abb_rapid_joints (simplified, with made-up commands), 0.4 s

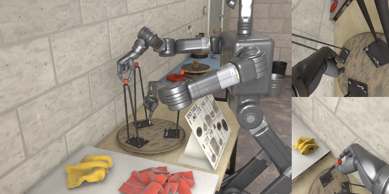R joints 85 10 -66 87 48 -93 72, 543 50 389, 1 17 -98, 100 -4 0, 5, tips 16 33 124, 17 61 126, 7 45 63, -10 43 56, -22 42 51. L joints 75 19 -98 93 68 -38 -17, 440 -79 142, 27 -2 -96, 3 100 -1, 7, tips 15 -31 124, 15 -62 125, 6 -43 75, -10 -40 66, -21 -39 59. Torso joints 332. Base. Camera 381 1360 818, 5 -93 -37, -100 -4 -4
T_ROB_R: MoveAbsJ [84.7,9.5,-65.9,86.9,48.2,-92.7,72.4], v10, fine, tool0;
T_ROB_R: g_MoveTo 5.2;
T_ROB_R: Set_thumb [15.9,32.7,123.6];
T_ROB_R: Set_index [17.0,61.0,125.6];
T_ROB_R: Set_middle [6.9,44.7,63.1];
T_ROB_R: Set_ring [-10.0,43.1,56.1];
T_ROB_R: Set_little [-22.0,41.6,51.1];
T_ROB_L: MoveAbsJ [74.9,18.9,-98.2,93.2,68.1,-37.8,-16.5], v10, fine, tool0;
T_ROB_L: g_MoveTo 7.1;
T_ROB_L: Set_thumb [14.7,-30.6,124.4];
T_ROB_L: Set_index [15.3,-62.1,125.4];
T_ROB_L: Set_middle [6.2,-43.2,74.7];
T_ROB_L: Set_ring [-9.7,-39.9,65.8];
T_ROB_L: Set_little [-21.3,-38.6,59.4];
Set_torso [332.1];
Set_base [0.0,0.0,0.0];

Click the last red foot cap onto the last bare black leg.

T_ROB_R: MoveAbsJ [83.3,9.8,-66.6,87.1,47.2,-91.7,72.6], v30, fine, tool0;
T_ROB_R: g_MoveTo 0.0;
T_ROB_R: Set_thumb [20.9,71.0,102.9];
T_ROB_R: Set_index [24.1,21.5,102.6];
T_ROB_R: Set_middle [6.9,44.7,62.3];
T_ROB_R: Set_ring [-10.1,43.3,55.8];
T_ROB_R: Set_little [-21.5,41.0,52.1];
T_ROB_L: MoveAbsJ [74.9,18.8,-98.2,92.8,68.5,-37.7,-17.0], v10, fine, tool0;
T_ROB_L: g_MoveTo 7.4;
T_ROB_L: Set_thumb [14.7,-30.4,124.4];
T_ROB_L: Set_index [14.9,-62.8,125.5];
T_ROB_L: Set_middle [6.1,-43.1,74.7];
T_ROB_L: Set_ring [-10.2,-40.0,65.9];
T_ROB_L: Set_little [-21.0,-38.5,59.5];
Set_base [0.0,-0.1,0.0];
